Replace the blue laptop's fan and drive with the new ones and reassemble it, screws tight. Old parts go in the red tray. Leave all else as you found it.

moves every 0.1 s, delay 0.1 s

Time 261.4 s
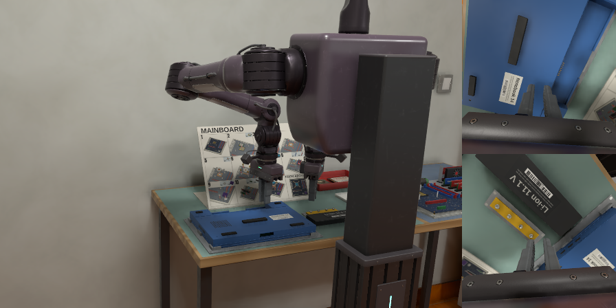C514 R572628619500600500474500403014e627515637 L532627604500600500441500581014e469529574

R526499516500462500500e532503494 L516505505e513505509
R523501514500465500500e529506494 L505504501
R519505512501471500500e520506495 Le501502500
R511511507501483499500
R504513502500494499500
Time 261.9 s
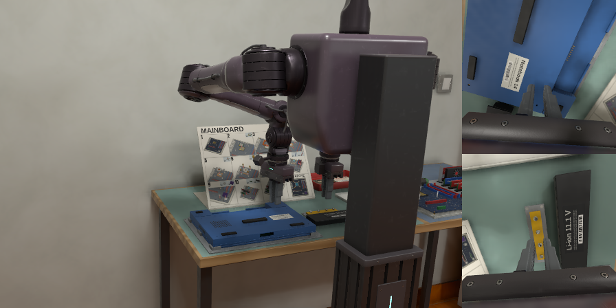C514 R585630627500600500535500406014e645518635 L539628606499600500440500580014e477531580

R500509500
hold
hold
R500499498
hold
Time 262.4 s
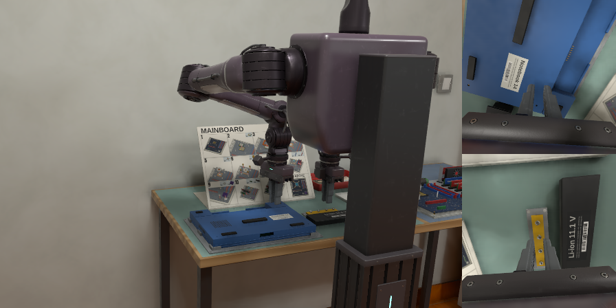C514 R585633628500600500538500407014e644520635 L538628606500600500440500580014e476531580

hold
R499499499 L499500499
L498500499
R499499499
hold
hold
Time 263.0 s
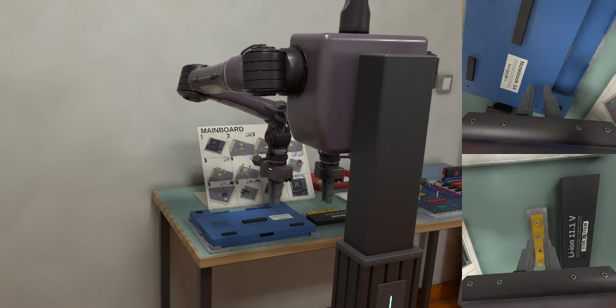C514 R585633628500600500538500407014e644520635 L538628606500600500440500580014e476531580

hold
R500506499
R500513498e499513500
R500515498e501517499
R500513499e501514499
R500508499
R500504499
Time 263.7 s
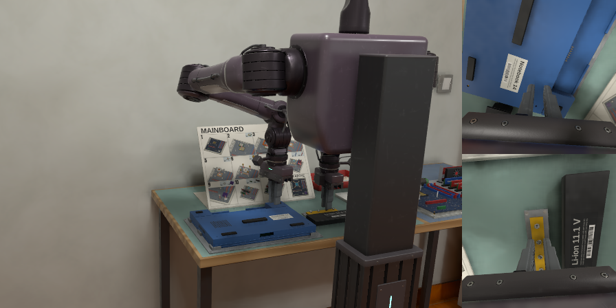C514 R585639628500600500538500407014e644526635 L538628606500600500440500580014e476531580

hold
hold
R500499498500500500486
hold
hold
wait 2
